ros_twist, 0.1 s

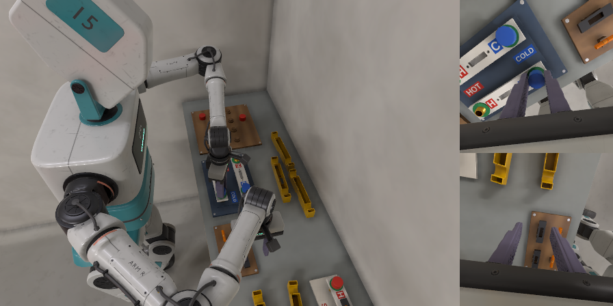R 427 -218 108, 0 0 -100, -99 -12 0, 53. L 353 50 63, 0 0 -100, -32 -95 0, 30. Base. Camera 325 -643 991, 6 68 -73, 99 -10 -2

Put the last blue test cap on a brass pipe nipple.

right_twist: {linear: {x: 0.000, y: 0.000, z: 0.000}, angular: {x: 0.00, y: 0.00, z: 0.00}}
right_gripper: {position: 0.053}
left_twist: {linear: {x: -0.011, y: -0.004, z: -0.001}, angular: {x: 0.00, y: -0.08, z: -2.23}}
left_gripper: {position: 0.000}
cmd_vel: {linear: {x: 0.000, y: 0.000}, angular: {z: 0.00}}
